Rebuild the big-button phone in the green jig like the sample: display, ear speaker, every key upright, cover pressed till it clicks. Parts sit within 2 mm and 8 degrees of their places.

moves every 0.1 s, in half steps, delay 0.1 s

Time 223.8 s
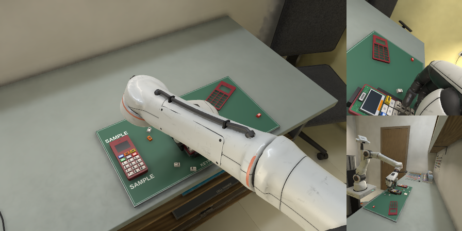C552 R524664361507600503590492543004t524549655i525585657m509561605r486557594l470555584e559575265

R510498501
hold
Ri501500500
hold
hold
R502488500i499500500
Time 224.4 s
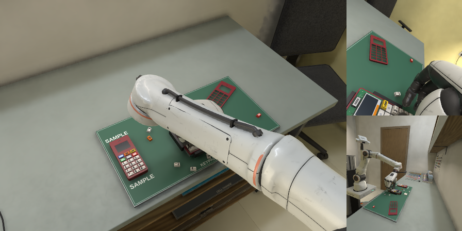C552 R526664361507600503590492543004t524549655i526585657m509562605r486557594l470555584e559575265

R504476500
R510476503
R521484508
R540490520500496500500
R561492530500494500500
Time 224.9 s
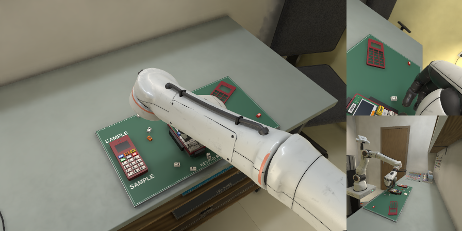C552 R528660363507600503590492543004t524549655i525585657m509562605r486557594l470555584e562574264

R582494540500492500500
R597494549500490500500
R603496550500490500500
R604498552502492500500
R604498552502492500500
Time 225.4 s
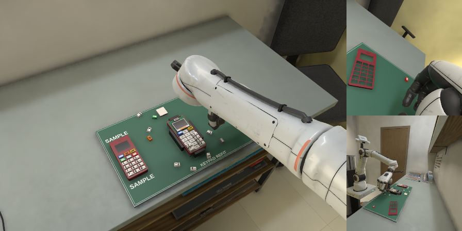C552 R555659376506600502586494551004t524549655i525585657m509562605r486557594l470555584e570572264

R601502550502490500500
R587518542504492498500
R570534533504494498500
R551538525
R534532515504498500500
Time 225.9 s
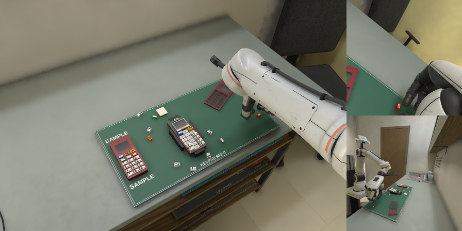C552 R576665387506600502582494557004t524549655i525585657m509562605r486557594l470555584e575573267

R517524506
R508518501
R502508500
hold
hold
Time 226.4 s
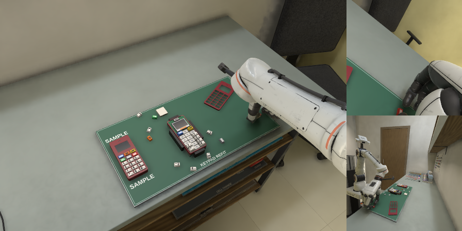C552 R578669388506600504582493557004t524549655i525585657m509562605r486557594l470555584e575573268

hold
R500506500500498500500
R500512500
R502510498
R502504498
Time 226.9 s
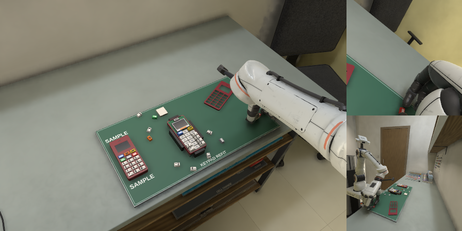C552 R578671388506600504581493558004t524549655i525585657m509562605r486557594l470555584e575574269

hold
Ri501500500m499500500
hold
hold
Rt500505500i500495500
hold
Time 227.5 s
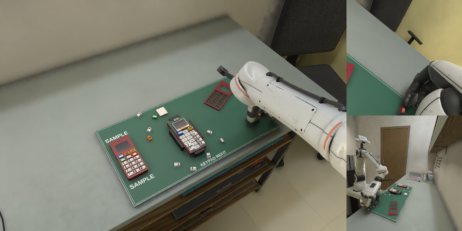C552 R578672388506600504581493558003t524549655i526585657m508562605r486557594l470555584e575574269

Ri500495500m501500500
Rt500500499i499498499
Rt501502498i500497497m501500497r500500496l500501498
R500500498m500500495l501500496
Rt501504498i501496498r500500496l501500496
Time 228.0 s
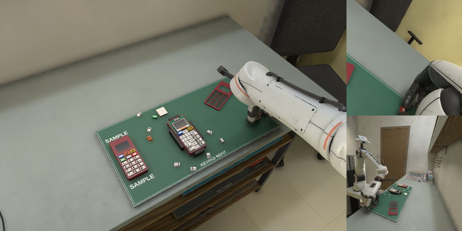C552 R578672388506600504581493558000t524551655i526582657m509561603r486557592l470556583e575574269

Rt500504499m500500495r500500496l500501496
hold
Rm500501496r500501497l500501498
hold
R502492498r500502498l501500499
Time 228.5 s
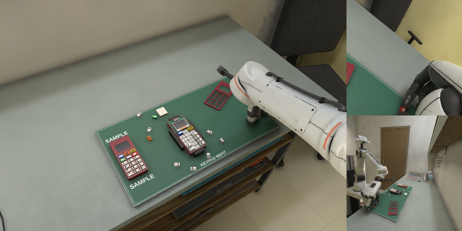C552 R578672388506600504581493558000t524551655i526582657m509562596r486558586l469557578e575574269

R502482498
R496470496
R487462493500502498500
R469456487
R448456479500504500500
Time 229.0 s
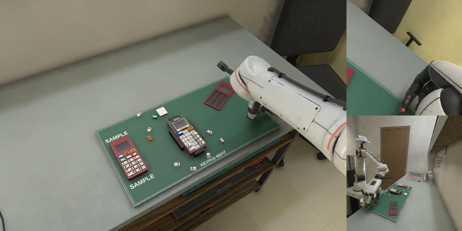C552 R576665388507600504582492557000t524551655i526582657m509562596r486559585l470557577e575573266

R425464469500506500500
R408482461498508500500
R395494456498508500500
R391500457498508500500
R393500456498508500500
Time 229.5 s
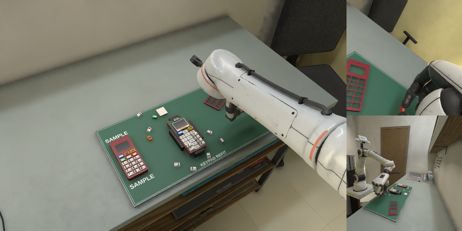C552 R553659378507600504585492552000t524551655i526582657m509562596r486559585l470557577e568573265

R393504456498508502500
R402504460498506502500
R418506466498506500500
R437510474
R456518482496502502500
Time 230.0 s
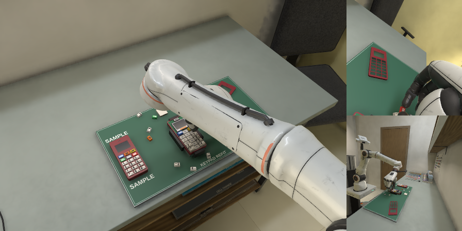C552 R527660368508600504589491546000t524551655i526582657m509562596r486559585l470557577e558576268

R475522490
R489520495498502502500
R498512496
R500504498500500502500
R502498498
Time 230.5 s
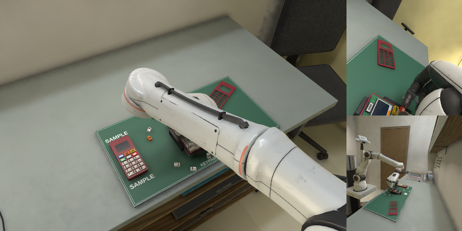C552 R522664366507600503589492545000t524551655i526582657m509562596r486559585l470557577e556578269

hold
hold
hold
R502504500
R502508500500502500500
R502508500
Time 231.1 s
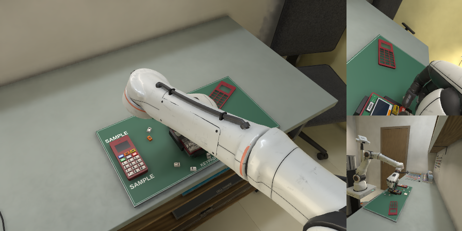C552 R522665366507600503589492544000t524551655i526582657m509562596r486559585l470557577e556578270

R502504500
hold
Ri500497499
hold
Rt500503498m500500501
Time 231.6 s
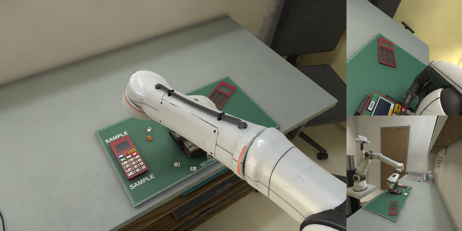C552 R522666367507600503589492544000t524551655i526582657m509562596r486559585l470557577e556578270

Rt500502499i500498499
Rt500501500i500499500m500500501
Rt500499500i500501500m500500499
Rt500498500
Rt500497500i500502499
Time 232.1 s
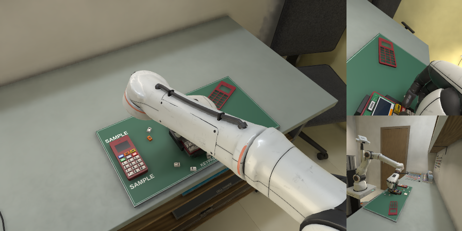C552 R522666367507600503589492544001t524551655i525583657m509562596r486559585l470557577e556578270

Ri500502500
hold
hold
R502486498
R502476498t501499501
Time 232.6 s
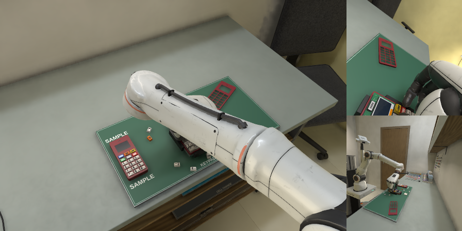C552 R522665367507600503589492544004t524548655i526585657m509562595r486559585l470557577e556578270

R498480500500496500500t501500500m500500503r500499503l500499502
R494492505498488500500m500501505r500498504l500498504
R487496509498478498500i500500499m500502505r500498505l501498504
R479494512498466496500m500500503r500500503l501499503
R472494517496456496500t500501500m500500503r500500503l501500503
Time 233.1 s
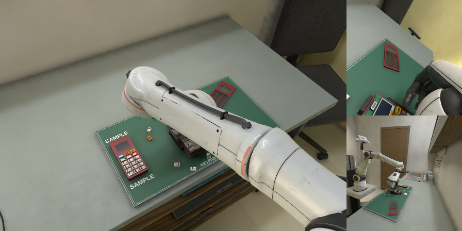C552 R519663369508600502581492558005t524548655i526585657m509563601r486557590l470555582e557577268

R466494521496446496500r500500503l500500502
R464494524497442494500m500500503l500501502
R464494522497442494500
R464496522497442494500m500499502
R464498522500444496500m500499502
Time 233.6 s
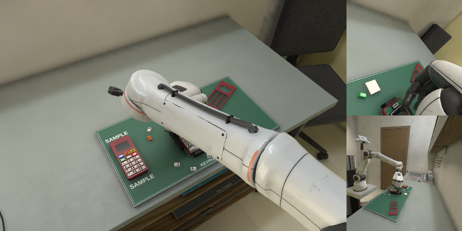C552 R509662375514599502540492591004t525549655i526585656m509562604r486557593l470556584e558576266

R464498522502442496500
R464498522502442496500
R462498522502442496500
R464502522502444496500
R470506519504452498500
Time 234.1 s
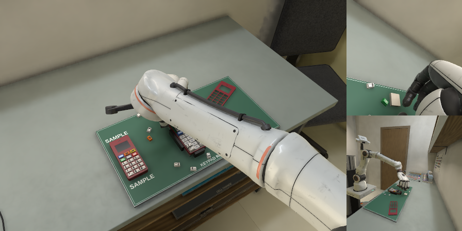C552 R499662381518598510487493599003t525549655i526585656m509562606r486557593l470556584e560575266

R476510517504460498500
R483518510502472500500
R491524507502482502500
R498524502502490502500
R500516500
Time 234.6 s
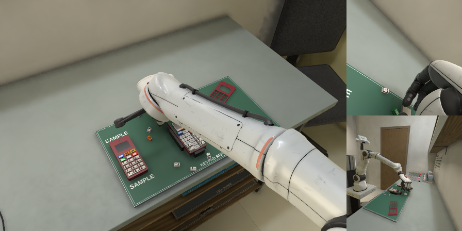C552 R494668385518597516463492593003t525549655i526585656m509562606r486557593l470556584e560576268

R500508500
R502502500500500502500
hold
hold
R500502498
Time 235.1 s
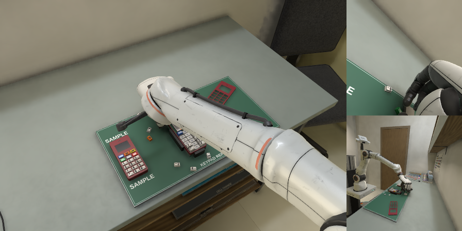C552 R494669385517597516463491593003t525549655i526585656m509562606r486557593l470556584e560576268

R500508498
R502510498
R502506500
hold
hold
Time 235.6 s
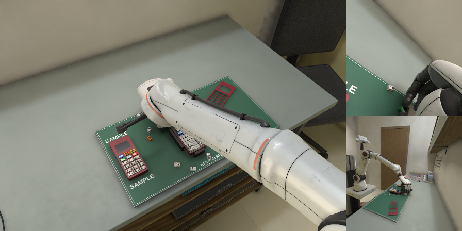C552 R494671385517597516463491593003t525549655i526585656m509562606r486557593l470556584e560576268

hold
Rt500505500i500495500
hold
Ri501495500
Rt500503500i501495500
Rt500503500i501495500
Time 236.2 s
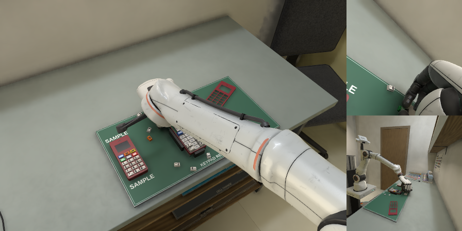C552 R494671385517597516463491593000t525554655i526579657m509562606r486557593l470556584e560576268

Rt500499499i500499499
Rt500502498i500498498m500500497r499501498l500500498
Rm500499495r500500496l501500496
Ri500498499r500500496
Rm500500495r500500496l501501496
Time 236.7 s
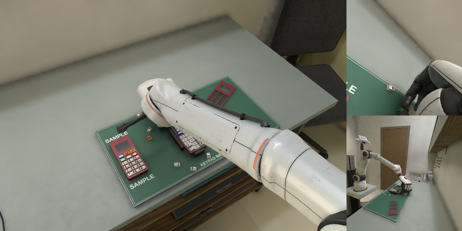C552 R494671385517597516463491593000t524553655i526578656m509561601r486557590l470556581e560576268

Rr500501496
Rm500501497l500501497
Rt501503499m500501497r499501498
R502492498
R502482498
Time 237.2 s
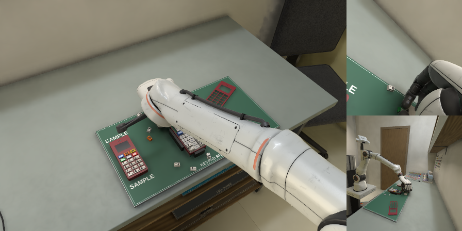C552 R494671385517597516463491593000t524553655i526578656m509562596r486558586l470557577e560576268

R504468502
R509460507500506502500
R519462514500514502500
R531476525500524500500
R542488536500534500500
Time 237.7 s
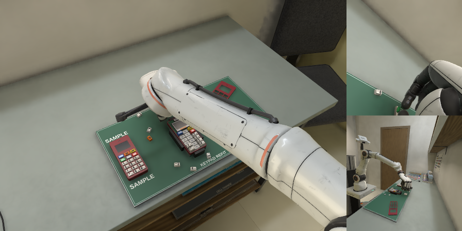C552 R498663388517597514473491596000t525554655i526578656m509562596r486558586l470557577e561576268

R553496547500544500500
R555504549500544498500
R548518541502538498500
R537528530502530498500
R526530522502522498500
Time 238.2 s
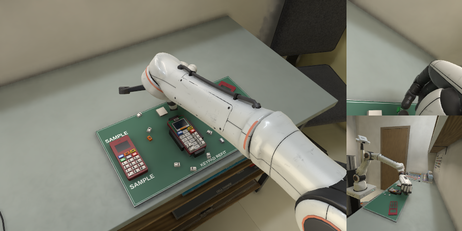C552 R510666399521598507508491599000t525554655i526578656m509562596r486558586l470557577e556581277

R515526513502514498500
R509518505
R504510502500502498500
R502506500
R502504498
